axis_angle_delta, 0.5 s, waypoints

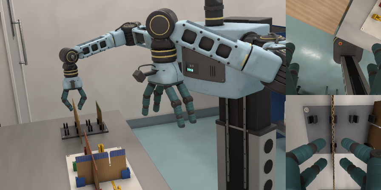R 317 -570 118, 0 0 -100, -91 41 0, 22, tips 19 -19 131, 19 19 131, -19 18 131, -19 -18 131. L 474 221 295, 0 0 -100, 0 -100 0, 112, tips 19 66 131, 19 -66 131, -19 -66 131, -19 66 131. Base. Camera 1075 920 607, -58 -77 -27, -78 62 -7

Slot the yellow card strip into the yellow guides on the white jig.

right position: 0.0 0.0 -2.3; rotation: -0.39 -0.92 0.04 0.1; gripper: 0.9; thumb: 0.0 0.7 0.0; index: 0.0 -0.7 0.0; middle: 0.0 -0.9 0.0; ring: 0.0 0.9 0.0
left position: 0.0 0.0 0.0
base: 0.0 0.0 0.0
